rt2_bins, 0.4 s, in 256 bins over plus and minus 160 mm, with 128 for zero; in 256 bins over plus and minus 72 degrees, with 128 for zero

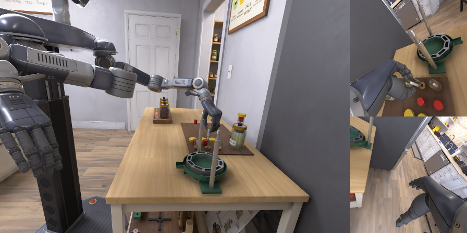R 321 -398 208, 0 0 -100, 96 -30 0, 96, tips 15 -12 123, 21 106 124, 4 106 125, -13 107 122, -28 104 102. L 678 152 124, 0 0 -100, -71 70 0, 25, tips 15 -25 124, 24 -66 125, 7 -65 125, -10 -40 61, -21 -40 55. Base. Camera 661 -646 406, -19 94 -28, 98 21 5

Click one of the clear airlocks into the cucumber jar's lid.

0 128 128 128 128 128 128 0 128 128 128 128 128 128 128 128 128 128 128 128 128 128 128 94 180 166 128 128 156 226 128 128 128 128 128 128 128 128 128 128 127 125 128 127 126 128 128 128
